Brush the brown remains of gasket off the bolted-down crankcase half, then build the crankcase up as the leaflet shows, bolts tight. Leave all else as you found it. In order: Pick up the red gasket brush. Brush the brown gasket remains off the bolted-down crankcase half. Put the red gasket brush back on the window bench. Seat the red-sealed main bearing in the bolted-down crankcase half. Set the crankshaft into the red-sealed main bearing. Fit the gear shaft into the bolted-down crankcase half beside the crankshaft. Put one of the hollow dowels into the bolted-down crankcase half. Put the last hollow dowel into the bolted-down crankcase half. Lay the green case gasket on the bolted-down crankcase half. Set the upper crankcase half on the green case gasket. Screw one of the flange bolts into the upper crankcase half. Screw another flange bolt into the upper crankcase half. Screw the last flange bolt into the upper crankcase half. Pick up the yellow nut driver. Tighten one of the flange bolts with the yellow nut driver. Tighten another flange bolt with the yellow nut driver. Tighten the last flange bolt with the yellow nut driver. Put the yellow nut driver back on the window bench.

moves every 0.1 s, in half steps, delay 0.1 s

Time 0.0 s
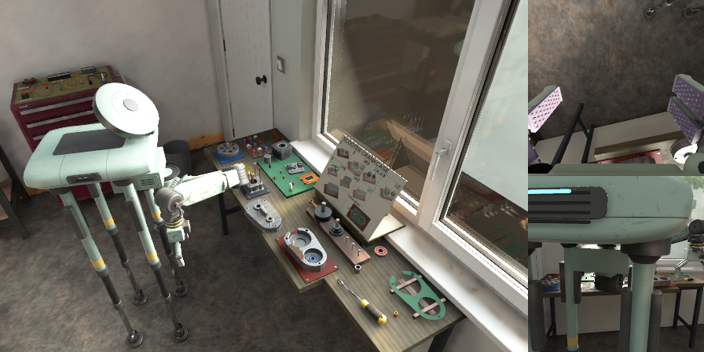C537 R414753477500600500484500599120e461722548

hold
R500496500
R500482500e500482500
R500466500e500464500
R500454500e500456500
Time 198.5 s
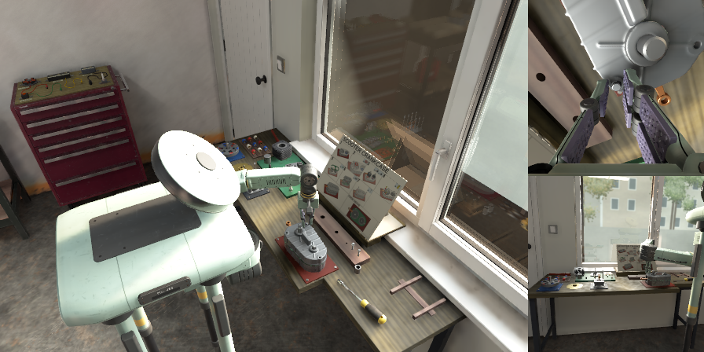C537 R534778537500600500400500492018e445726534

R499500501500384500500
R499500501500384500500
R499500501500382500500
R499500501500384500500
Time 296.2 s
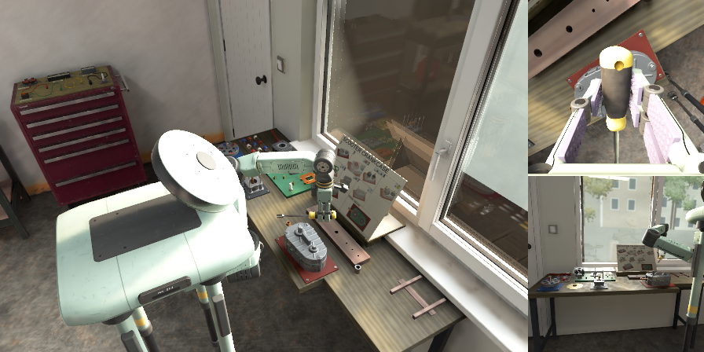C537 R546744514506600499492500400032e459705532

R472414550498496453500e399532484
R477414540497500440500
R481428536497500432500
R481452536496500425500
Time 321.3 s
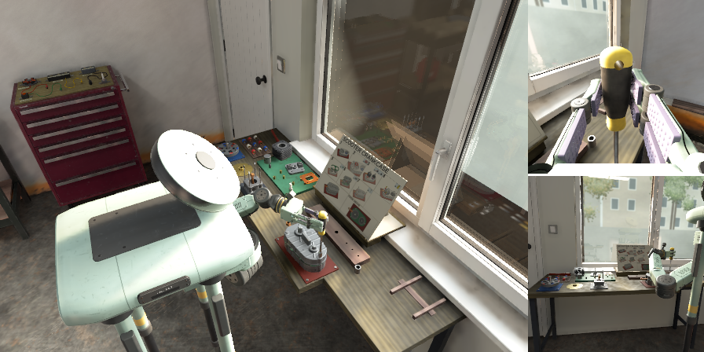C537 R541736493584503445445500416032e407765507

hold
R499504499
hold
hold
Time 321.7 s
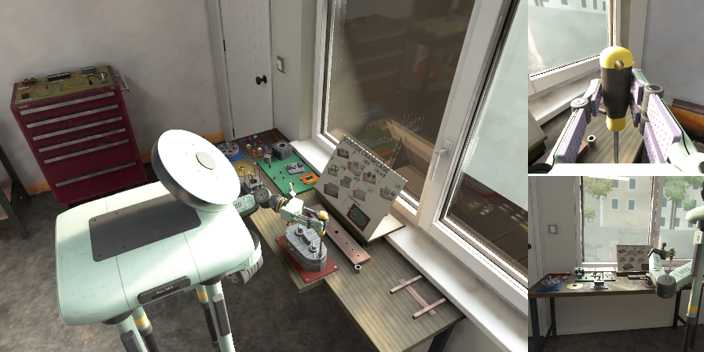C537 R541736492584503445445501416032e407765507

hold
R501506499
hold
R500504500
R503504500
R503504497
R500504497
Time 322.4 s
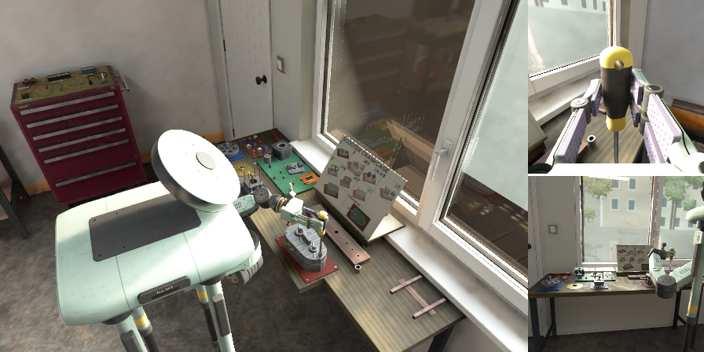C537 R541736492584503445445500416032e407765507

R497504497
R497504500
R499502501
R500504503
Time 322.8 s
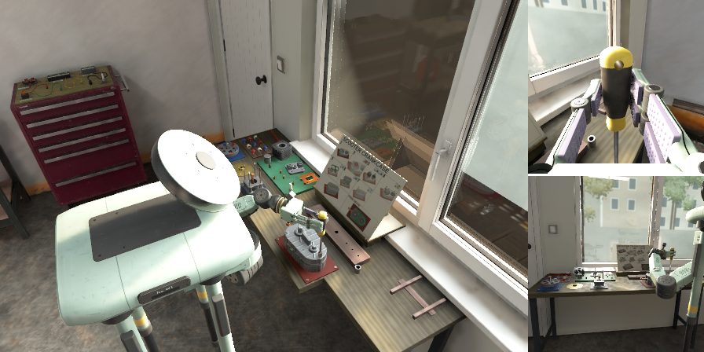C537 R541736492584502445445501416032e407765506

R501504504
R501500501
R500500497
R500502497500500500500
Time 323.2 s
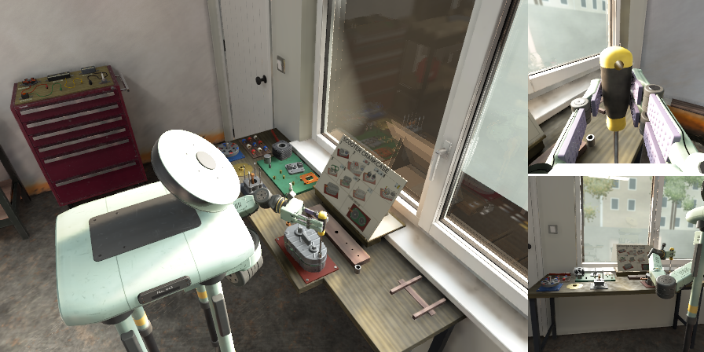C537 R541736493583503445445500416032e407765507

R500504500
R500504500497500500500
hold
R499502499
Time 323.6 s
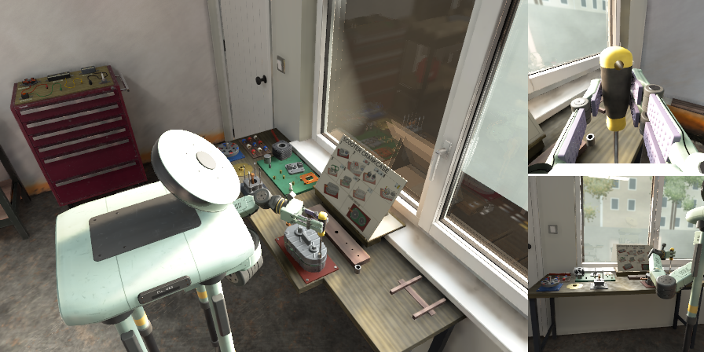C537 R541737493584503445445500416032e407766506

R499504499
R500504500499500501500
R501506499501500501500
hold
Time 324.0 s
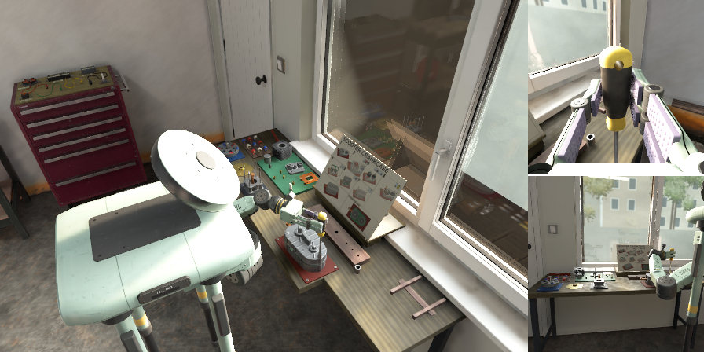C537 R541737493584502445445500416032e407766506

hold
R501506501
hold
R501504501
R500500500500500500500
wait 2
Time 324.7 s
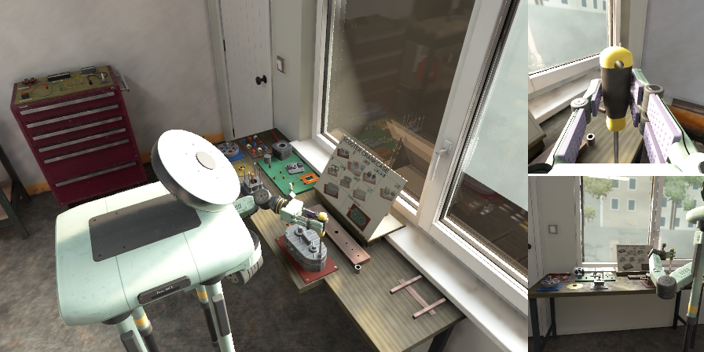C537 R541737492584503445445500416032e407766506

hold
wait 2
R501502501500506500500
R501502501500516500500
R503502500500526500500
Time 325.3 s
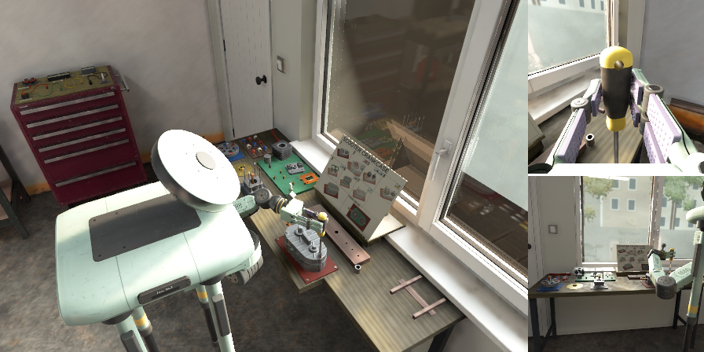C537 R541737492582503443443500418032e408766507

R503502500500530500500
R503504500500532500500
R501504501500534500500
R501504501500536500500
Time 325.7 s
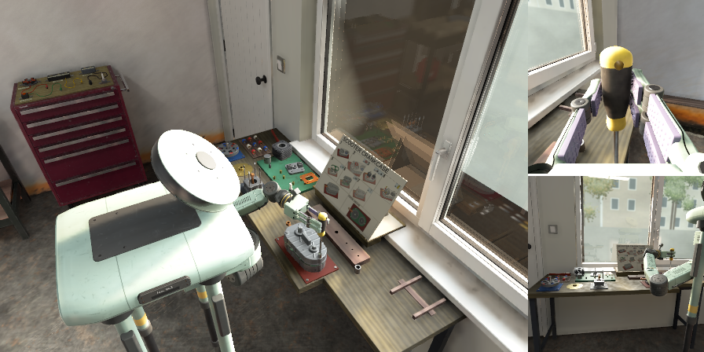C537 R542737493567503426426500433032e417768515

R503502500500538500500
R503504500500536500500
R503502500500536500500
R503502500500538500500
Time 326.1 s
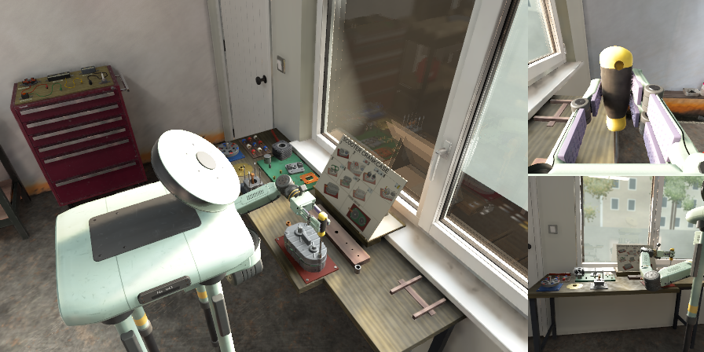C537 R542737493546503411411500454032e430767524

R503504500500538500500
R503504500499536501500
R503502500499538501500
R501502499500538500500
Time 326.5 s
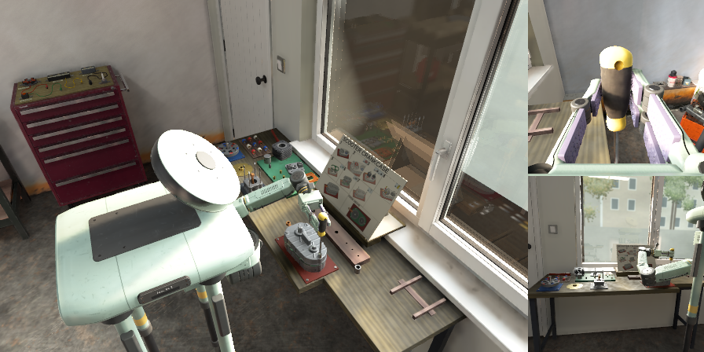C537 R542737493522503403403500478032e444765530

R501502499500538500500
R501504499499540501500
R503502500499540501500
R501502499499532501500
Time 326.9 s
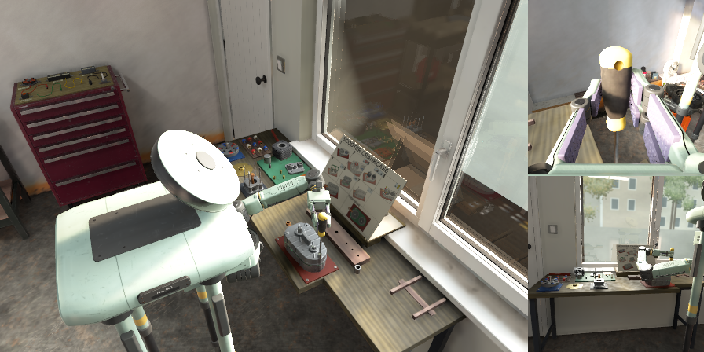C537 R543737493496503400400500504032e459763535

R500504500499524501500
R500504500500518500500
R500502497500518500500
R501504499499518501500
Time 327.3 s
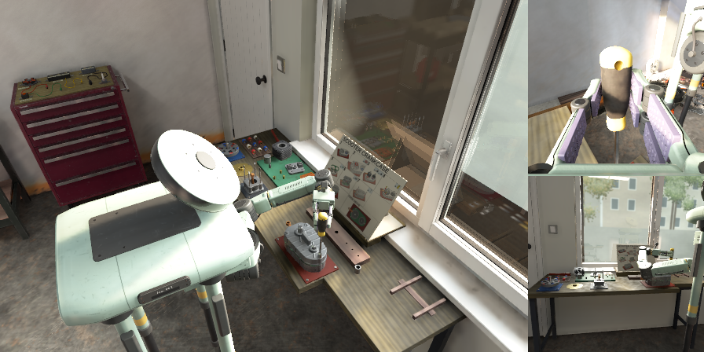C537 R543737493484503401401500516032e468761536

R500504500499518501500
R500504500499516501500
hold
hold
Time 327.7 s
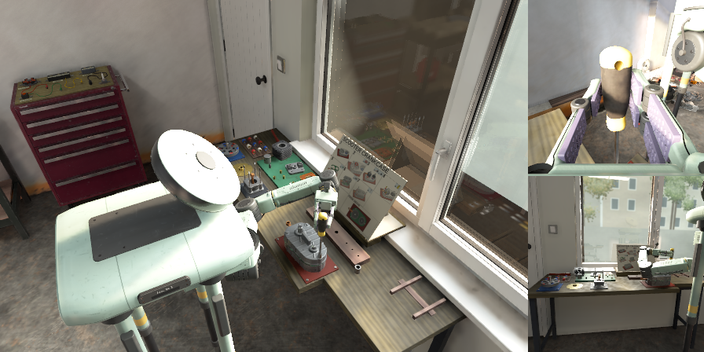C537 R543737493477503403403500523032e472761536

R500492500500496500500
R500482497501494501500
R499468499501492501500
R499458499500490500500
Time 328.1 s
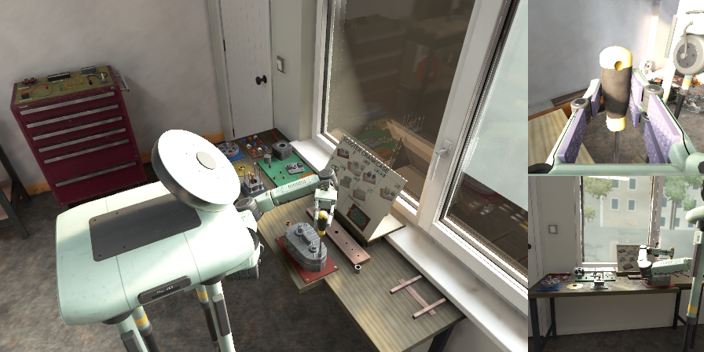C537 R543735493479503402402500521032e471760536

R500446500500486500500e481470506
R505440493507486499500e483458508
R520456474529490496500e502428511
R538482452553494495500
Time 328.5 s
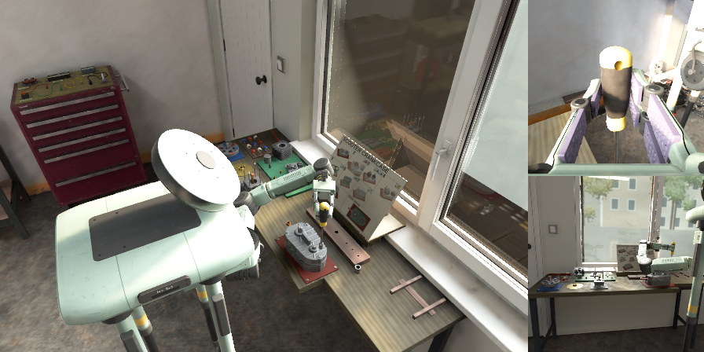C537 R544723491489509401401500511032e468754537

R551502437568494495500
R554516434574490495500
R558526433577482498500e526366484
R560532435574474500500e523360471
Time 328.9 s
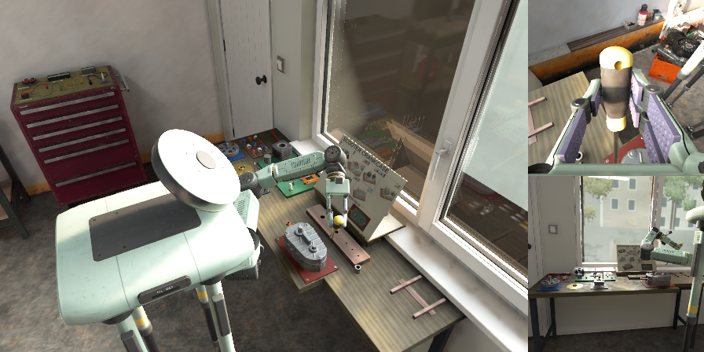C537 R555724478495557418400499505032e475729538

R560540432571470503500e531366460
R560544432565466506500e556398457
R558550433559464508500e584432456
R558552436550464511500e607462454
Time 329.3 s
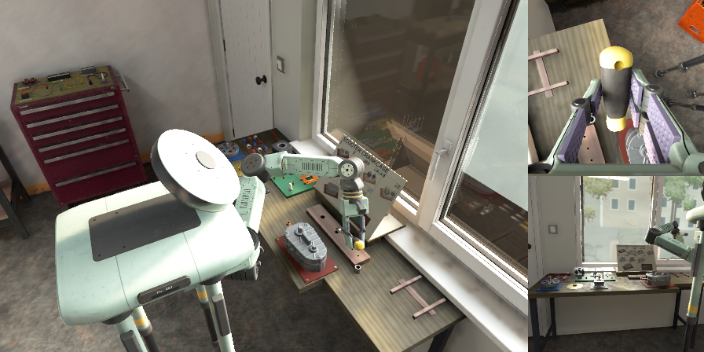C537 R568733463506591458402498481032e485702530

R557554437542464510500e618486451
R552560439536464510500e623506447
R548568440529466511500e621532449
R543574447522470509500e613552451
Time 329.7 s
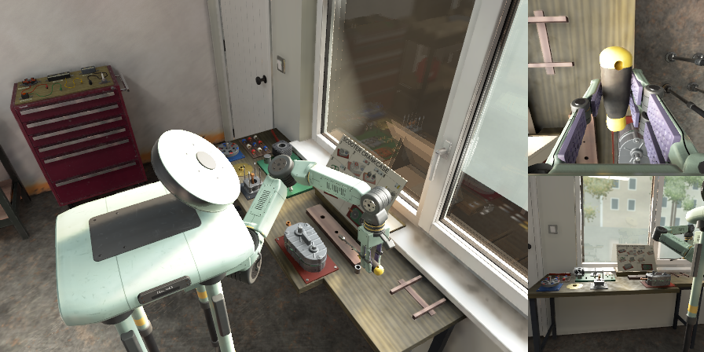C537 R580746449504599489410499455032e510698519

R531582460515478508500e579548465
R520590474510486505500e549540480
R508592490e523534495
R501596499500498500500e511540506
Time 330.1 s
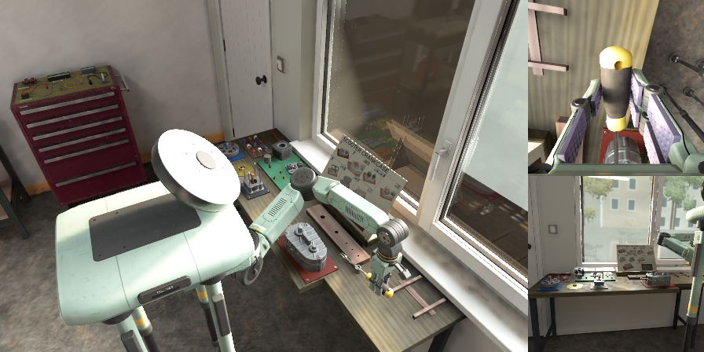C537 R586764441500600500418500443032e528707511

R500594500e508546512
R499596499
R497588500
R499578501
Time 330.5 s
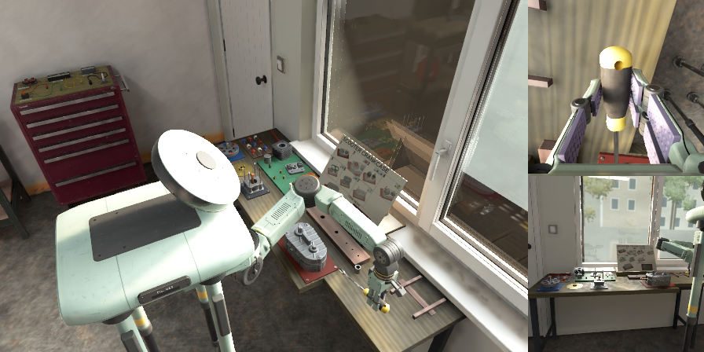C537 R586785441500600499418500443032e531717513

R499558501
R500538500
R500528500
R500522500
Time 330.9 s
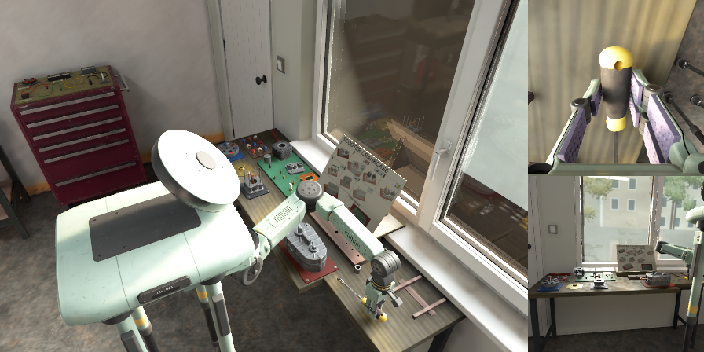C537 R586797441500600499418500443032e532723513

R499514501
hold
hold
R500500500500500500516
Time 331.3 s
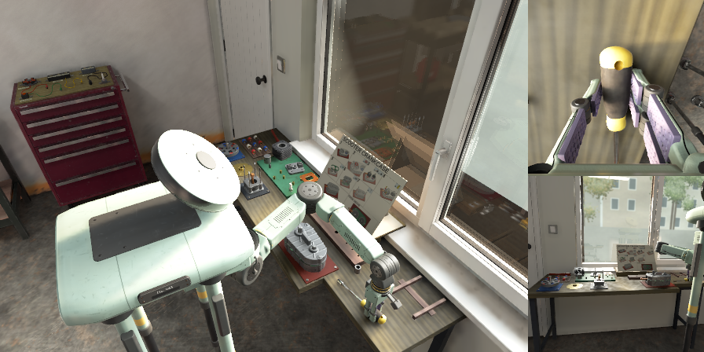C537 R586799441500600500418500443032e533724513

hold
hold
hold
hold
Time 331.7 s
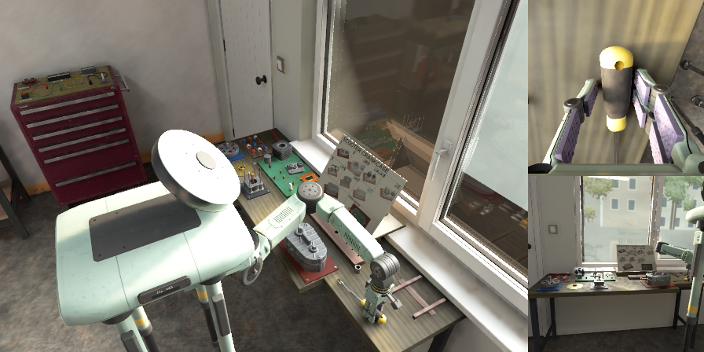C537 R586799441500600500418500443044e533724513

hold
R500498500
R500486500
R500470500
R500448500
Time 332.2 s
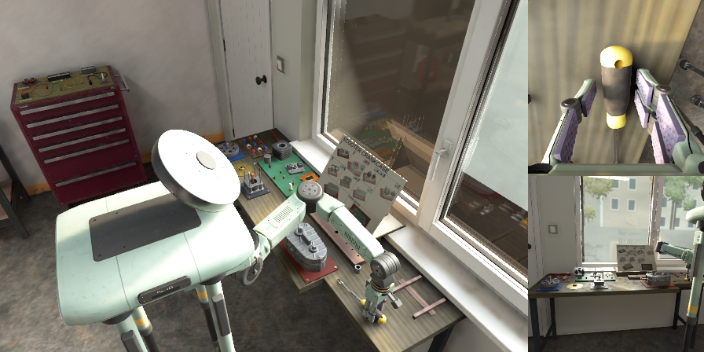C537 R586797441500600500418500443048e532724513

R500428500
R500416500
R501414499
R501416501
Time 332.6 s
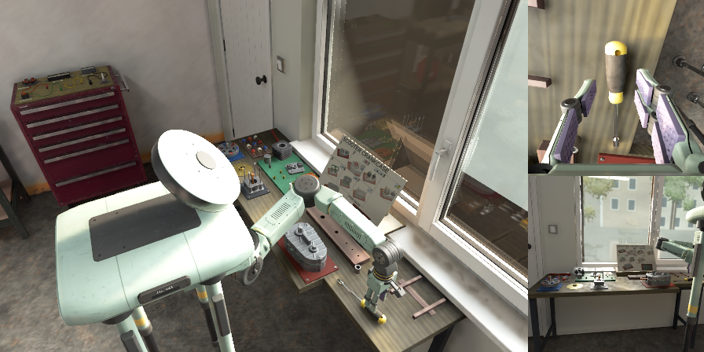C537 R586781441500600500418500443048e531716513

R500420500
R500442500
R501462499
R500482500
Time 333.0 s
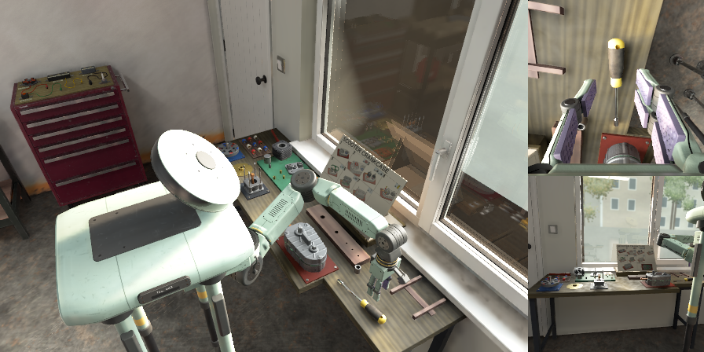C537 R586766441500600500418500443048e529709512

hold
hold
hold
hold
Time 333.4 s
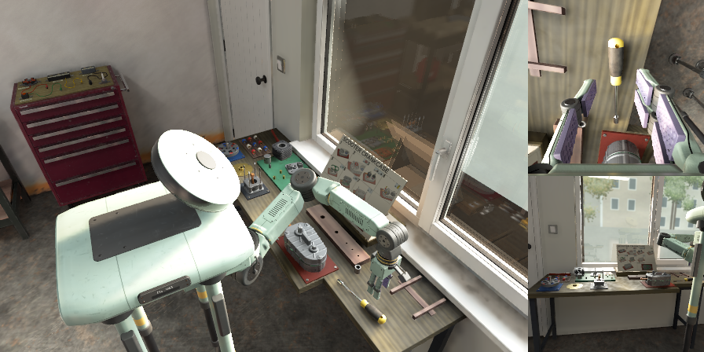C537 R586764441500600500418500443048e529708511

hold
hold
hold
hold
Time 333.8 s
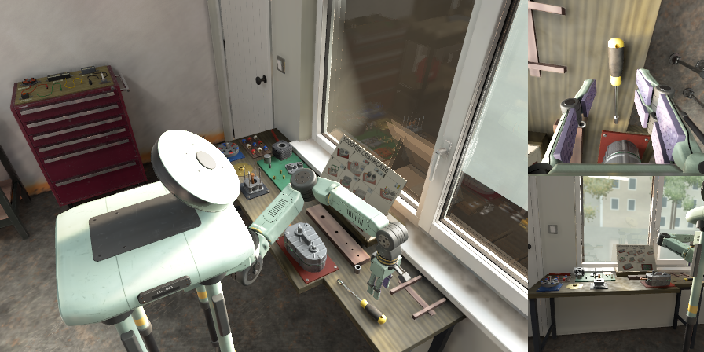C537 R586764441500600500418500443048e529708511

hold
hold
hold
hold
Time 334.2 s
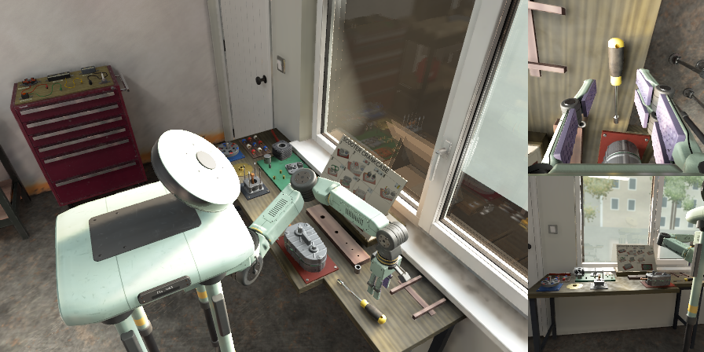C537 R586764441500600500418500443048e529708511

done
